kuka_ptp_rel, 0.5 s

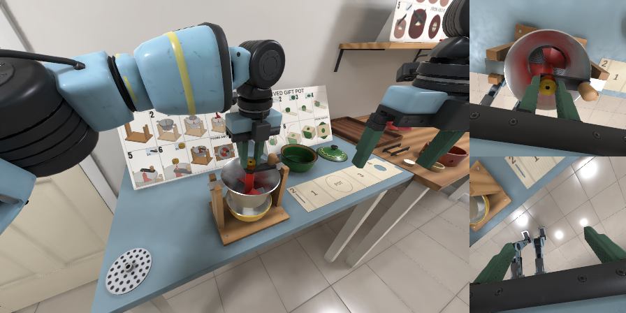R joints 148 53 -83 102 -68 112 -125, 461 -285 263, 0 0 -100, 0 -100 0, 110. L joints 145 0 -96 63 113 -95 84, 549 -39 198, 1 0 -100, 36 -93 0, 25. Torso joints 330. Head 0 34. Camera 227 0 429, 83 0 -56, 0 -100 0

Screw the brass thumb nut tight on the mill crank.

R: PTP_REL {A1 0.06, A2 0.00, A3 0.04, A4 -0.06, A5 0.03, A6 0.06, A7 -0.03}
L: PTP_REL {A1 -0.77, A2 0.12, A3 1.53, A4 0.18, A5 -1.58, A6 -0.85, A7 -19.97}
L: GRIP(20.4)
